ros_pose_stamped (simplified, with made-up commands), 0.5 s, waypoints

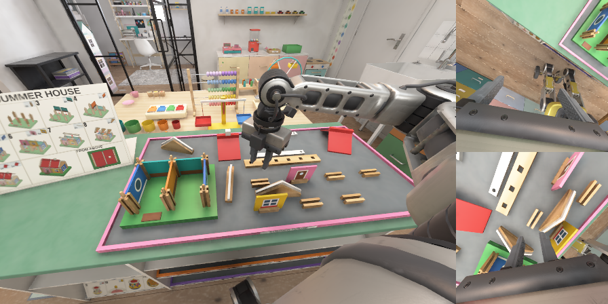R 361 -252 124, 1 0 -100, -91 -42 -1, 30. L 243 323 318, 0 0 -100, 0 -100 0, 110. Base. Head -25 42. Camera 116 -35 443, 67 -32 -67, -42 -91 0
right_pose: {position: {x: 0.3615, y: -0.2519, z: 0.1241}, orientation: {x: -0.842, y: 0.539, z: -0.002, w: 0.002}}
right_gripper: {position: 0.0300}
left_pose: {position: {x: 0.2425, y: 0.3225, z: 0.3183}, orientation: {x: 1.000, y: 0.000, z: 0.000, w: 0.001}}
left_gripper: {position: 0.1100}
base: {forward: 0.0000, left: 0.0000, turn_left: 0.000}
head: {pan: -0.437, tilt: 0.732}

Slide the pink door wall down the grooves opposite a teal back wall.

right_pose: {position: {x: 0.3260, y: -0.3617, z: 0.1158}, orientation: {x: -0.655, y: 0.755, z: 0.001, w: 0.000}}
